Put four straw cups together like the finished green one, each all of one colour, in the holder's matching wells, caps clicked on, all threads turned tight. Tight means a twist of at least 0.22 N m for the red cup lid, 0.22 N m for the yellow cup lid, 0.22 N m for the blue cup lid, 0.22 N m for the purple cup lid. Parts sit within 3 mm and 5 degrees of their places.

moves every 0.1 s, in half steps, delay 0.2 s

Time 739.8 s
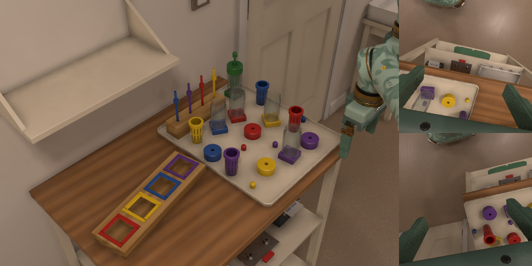C541 R624678505500600500428500431110e686630542 L586682446500600501429500430110e594627374

hold
R502498499
L495500498501502502500
L486502494505506504500e503506489
L475506491506510508500e506510481
L468508490508516511500e504516478
L460510487509520513500e503520471
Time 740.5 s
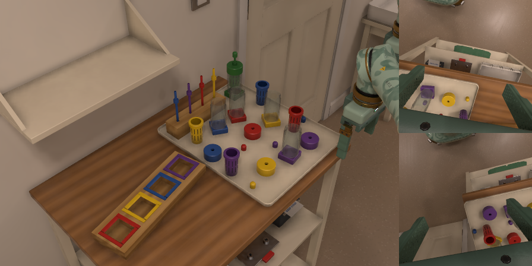C541 R624678505501600500428500431110e686630542 L584682446498600503427500432110e595629372

R500500500 L451512485509524518500e505526466
L443516482509530522500e506532463
L437520483511536526500e506538463
L436522486509542529500e504544460
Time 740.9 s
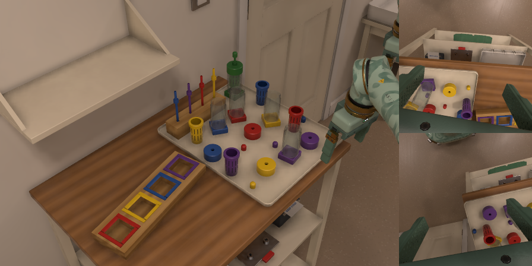C541 R624678505501600500428500431110e686630542 L574685443488599511417496444110e596634365

L438526489506548533500e499552464
L437528497504554538500e497558468
L439528505500560543500e494562471
L445528515496566549500e491564478
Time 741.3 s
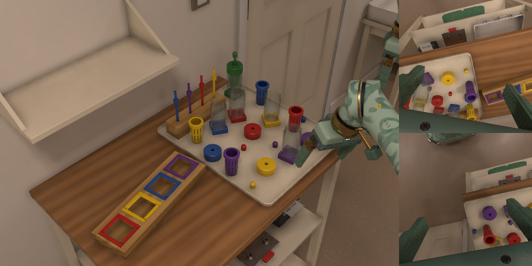C541 R624678505501600500428500431110e686630542 L560690440472593524406479474110e595646357

L453528531494572553500e485568485
L461524547490576559500e481568494
L473518561487578566500e478564505
L485508575484580569500e472564515
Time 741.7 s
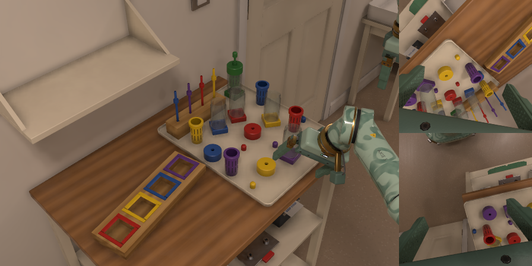C541 R624678505500600500428500431110e686630542 L549697445456581540419446521110e592660354

L500502590484580574500e467556524
L512502604490570571500e461550538
L525506613494562566500e454554551
L541502618498556562500e454544558
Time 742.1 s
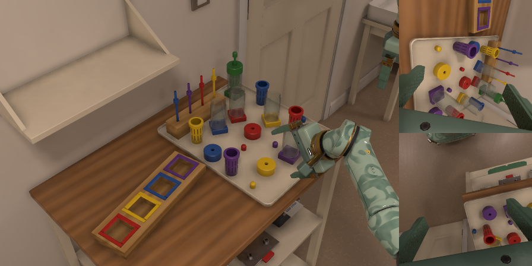C541 R624678505500600500428500431110e686630542 L546699462448561560479423560110e585673360

L560494620503556562500e458532562
L576488616504556563500e461522568
L589492605503554562500e465516568
L598490593502552560500e469508566
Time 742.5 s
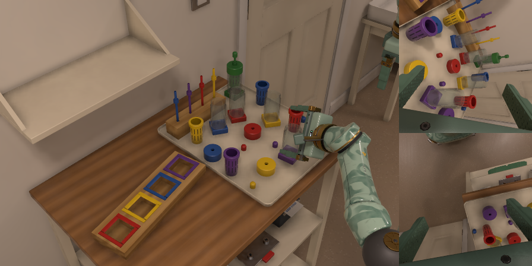C541 R624678505501600500428500431110e686630542 L555699487455539580540429558110e576680373

L602490580503550557500e473504561
L604492565504548555500e479498559
L600496554504544550500e481492555
L593500540503540546500e486490548
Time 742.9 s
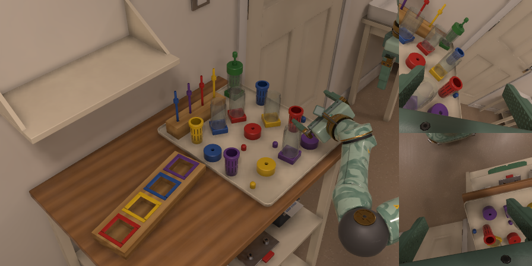C541 R624678505501600500428500431110e686630542 L575697506474522594584457533110e570681387

L583504529504536538500e489490540
L569504520503530532500e492490531
L556504512502524526500e496492527
L542504507501518520500e497490520
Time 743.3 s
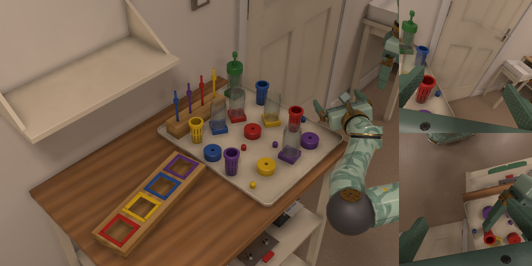C541 R624678505501600500428500431110e686630542 L594698514495515599599487507110e567679396

L527504504502510512500e497496511
L512500501501504506500e499496507
hold
hold
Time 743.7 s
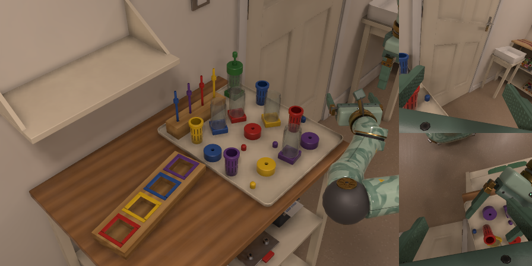C541 R624678505501600500428500431110e686630542 L601699516504514599600500496110e567678399

hold
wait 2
L500500500
B501503501
B504507501
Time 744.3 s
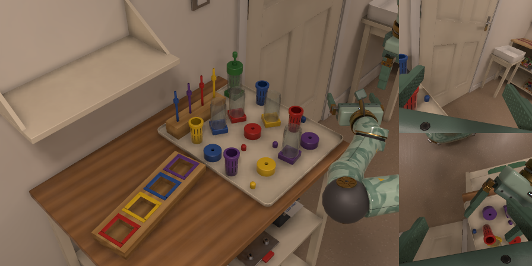C541 R624678505501600500428500431110e686630542 L601699516504514599600500496110e567678399

B507511502
B509515503
B511520504
B514524505
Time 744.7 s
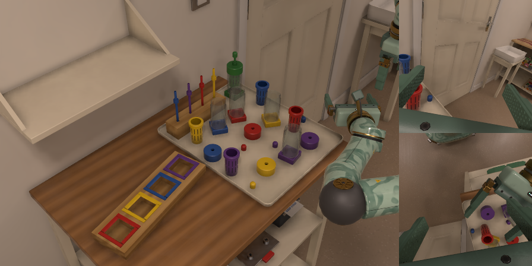C541 R620678504500600500428500430110e680630540 L597699514503514599600500497110e562678397

B516527505
B518531506
B520535507
B521538508
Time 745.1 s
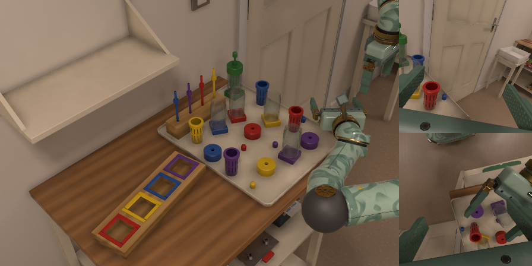C541 R607678500500600500429500429110e666630537 L584699510502514599600500498110e550678391

B523540508
B524542508
B525544508
B526544509
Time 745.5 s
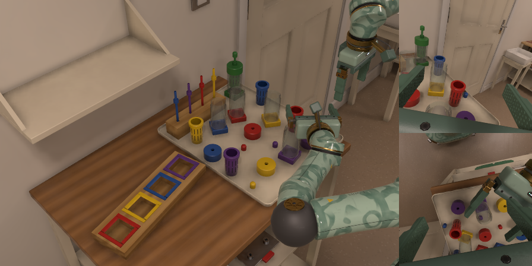C541 R587678492500600500431500428110e644630531 L564699502500514599600500500110e532678382

B526545509
B526546509
B526546509
B526545509
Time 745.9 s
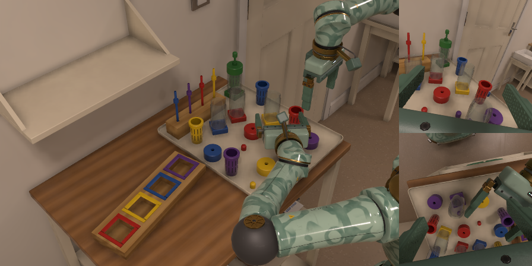C541 R564678484501600500433500426110e620630523 L541699493497514599600500503110e512678372

B525544509
B524543508
B523540508
B522538508
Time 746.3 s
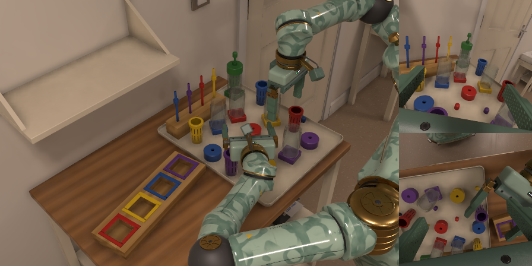C541 R541678474501600500435500424110e597630515 L518699482495514599600500506110e492678362

B520536507
B519532506
B517528506
B514525505
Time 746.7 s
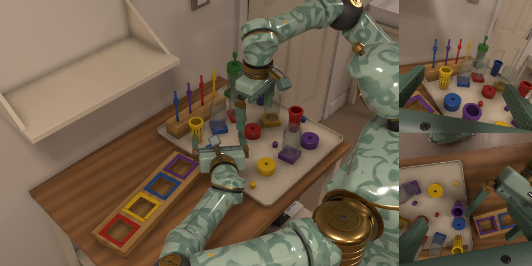C541 R523678466501600500437500423110e578630509 L499699474492514599600500508110e477678353

B512521504
B510517503
B507513502
B504508502
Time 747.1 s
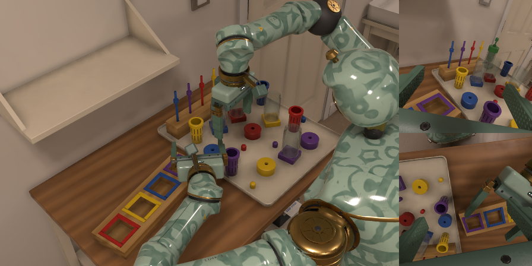C541 R511678460501600500438500422110e567630504 L487699468491514599600500509110e467678347

hold
hold
hold
hold
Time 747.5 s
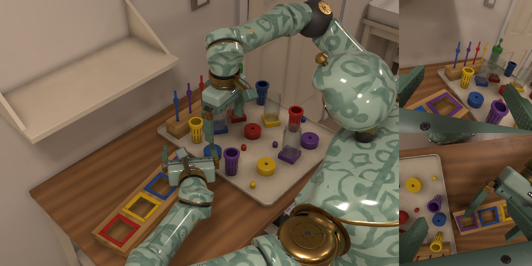C541 R508678459501600500438500421110e564630503 L484699466491514599600500510110e466678346

hold
hold
hold
R506508529500504500500 L520518494500502500468
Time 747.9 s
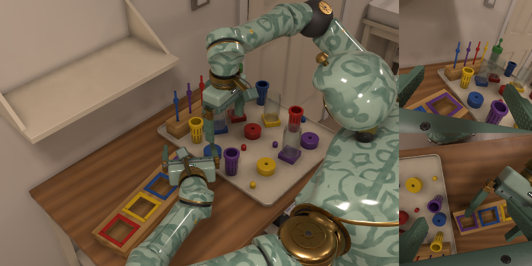C541 R508678459501600500438500421110e564630503 L484699466491514599600500510110e466678346

R509518561500510500500 L537540490500506500500
R512526584500514500500 L550560488500510500500
R513530595500516500500 L553570486500512500500
R515530598500518500500 L549578486502512499500
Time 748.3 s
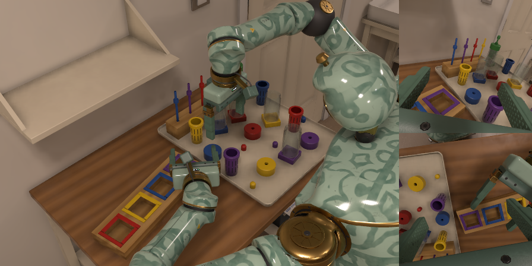C541 R509681467501600500435500424110e569633510 L489705465493514599600500507078e466684346

R515530598500522500462 L543584487502510499500
R515532598502522499500 L533584490500506500500
R515530598503524501500 L523580492
R515530598501524502500 L513568495
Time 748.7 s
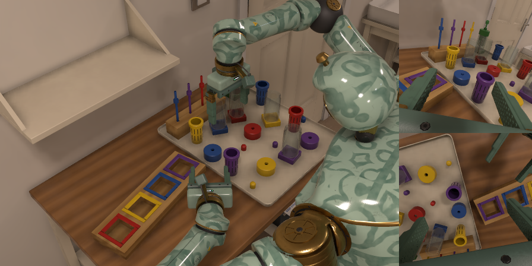C541 R512688488500600499424500435090e578638522 L499722462501514599600500499078e469697345

R515530598500524500500 L507550496e509528504
R514530601502526499500 L504528498
R513530599502526499500
R515530598501524502500
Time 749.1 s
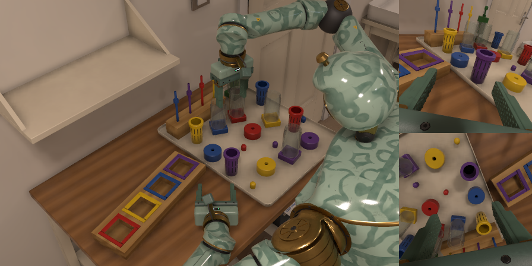C541 R515695510500600499414500449072e586643529 L501736461502514599600500498078e471704346

R515530598501524502500
R515530598502524499500
R515532598502524499500
R514534596503522501500
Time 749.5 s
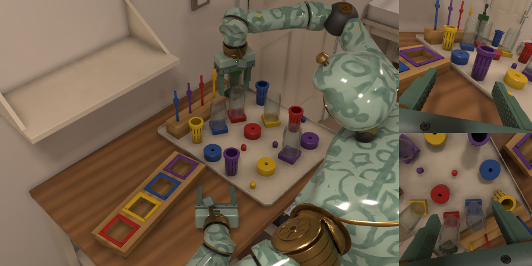C541 R519702531500600499406500466072e591648533 L501736461502514599600500498078e471704346

R514536596501522502500
R513544590500520500500
R509552579502516499500
R505552554503512501500
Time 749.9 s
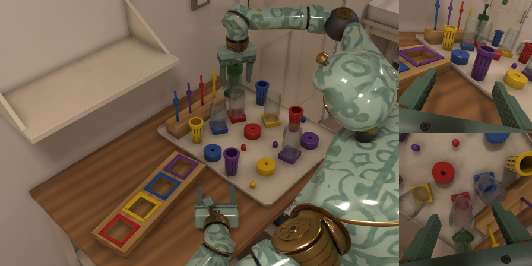C541 R522710552500600499401500483072e592654535 L501736461501514599600500498078e471704346

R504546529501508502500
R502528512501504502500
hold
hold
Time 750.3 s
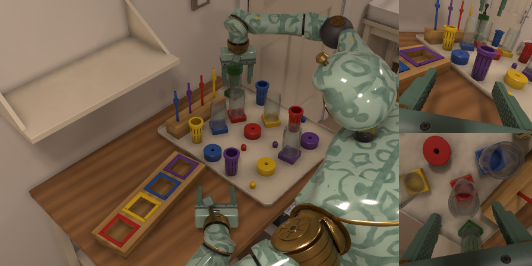C541 R523720563500600499400500491072e590660536 L501736461501514599600500498078e471704346

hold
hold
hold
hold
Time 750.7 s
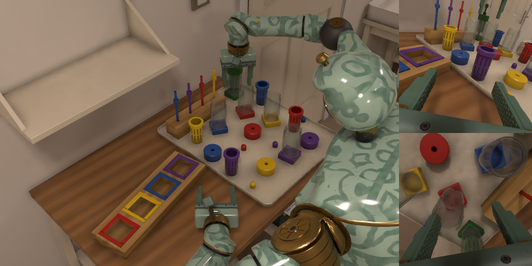C541 R523721563500600500400500491072e591660536 L501736461501514599600500498078e471704346

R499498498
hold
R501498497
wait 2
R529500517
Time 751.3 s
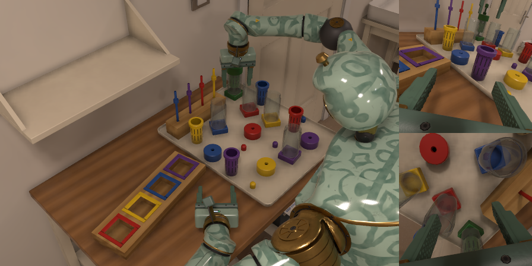C541 R523721562500600500400500491072e591660536 L501736461501514599600500498078e471704346

R555500532
R563500535
R553500529
R531500516
